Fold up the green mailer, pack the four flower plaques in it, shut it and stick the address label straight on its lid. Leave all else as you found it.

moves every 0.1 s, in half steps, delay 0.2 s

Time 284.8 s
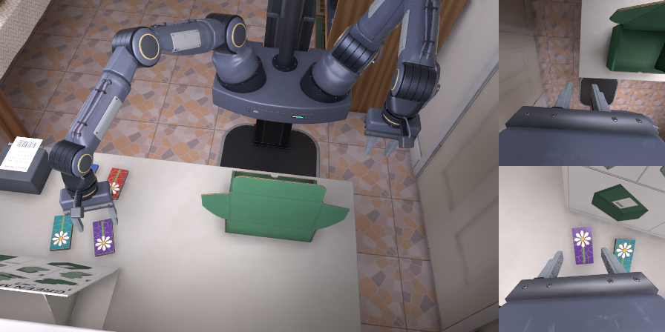C555 R420739368505598480403500475074e444663451 L592693398500600501401500514036e610616473

R497570498501502498500
R498554499
R502536501
R503524502
R500510503
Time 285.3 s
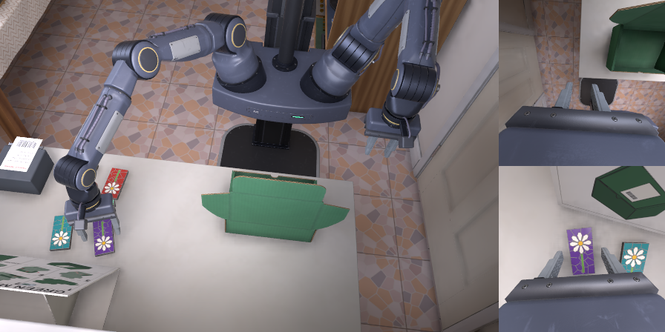C555 R419753367506598480403501476074e443671448 L592693398500600501401500514036e610616473

hold
hold
R502498501500500500460
R502498501500500500460
R502498501500500500460
R502496501500500500460
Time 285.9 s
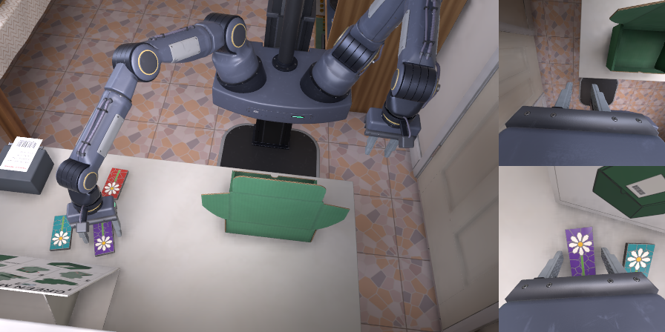C555 R419754367505598480403501476072e443672448 L592693398500600501401500514036e610616473

R502496501500500500460
R502498501499500502490
R502498501499500502490
R502498504500500500490
hold
